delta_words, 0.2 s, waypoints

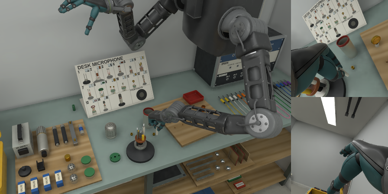R -251 380 926, -57 57 -59, -59 -79 -19, 96, tips 15 -12 123, 21 106 124, 4 106 125, -13 107 122. L 74 912 911, -4 100 4, 69 5 -73, 0, tips 16 -36 124, 16 -58 126, 7 -45 65, -10 -42 58. Base. Camera 1009, 1 62 78, 100 -2 0

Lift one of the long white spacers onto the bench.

R right 0t500500500 L right 1 down 31 away 1 tipaway 0t500493498i501507498m500500500r500500500 B500500500
